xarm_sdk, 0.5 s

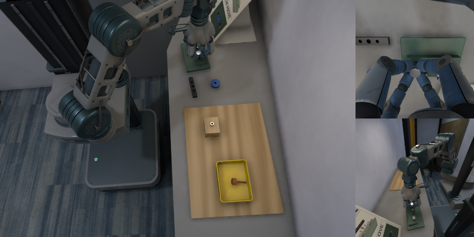R -122 489 77, 0 0 -100, -78 62 0, 16, tips 0 -17 158, 18 0 157, 0 18 158, -17 0 157. Base. Camera 484 412 810, -41 -3 -91, 6 100 -6
arm.set_servo_cartesian([-122.4, 488.7, 77.1, 180.0, 0.1, -128.7])
arm.set_gripper_position(84)
arm.move_thumb(0.0, -16.8, 157.9)
arm.move_index(18.4, 0.0, 157.2)
arm.move_middle(0.0, 18.1, 157.7)
arm.move_ring(-16.8, 0.0, 157.5)
base.move(0.0, 0.0, 0.0)

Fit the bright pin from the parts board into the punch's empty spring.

arm.set_servo_cartesian([-122.8, 488.2, 67.5, 179.9, 0.1, -128.7])
arm.set_gripper_position(3)
arm.move_thumb(0.0, -10.4, 154.6)
arm.move_index(10.3, 0.0, 154.0)
arm.move_middle(-2.0, 8.2, 152.9)
arm.move_ring(-6.6, 0.0, 152.4)
base.move(-0.1, 0.0, 0.0)
